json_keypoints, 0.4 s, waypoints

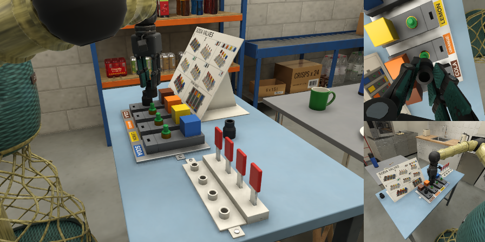R 570 -125 148, 1 0 -100, -82 57 -1, 25. Base. Camera 444 -998 405, 23 88 -42, 96 -27 -4
{"arm": {"points": [568.5, -125.9, 268.4, 588.6, -138.3, 148.6, 551.5, -112.5, 148.2]}, "base": [0.0, 0.0, 0.000]}

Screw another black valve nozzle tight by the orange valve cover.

{"arm": {"points": [567.1, -135.1, 260.2, 576.8, -140.7, 140.3, 559.7, -130.2, 140.1]}, "base": [-0.1, 0.0, 0.000]}
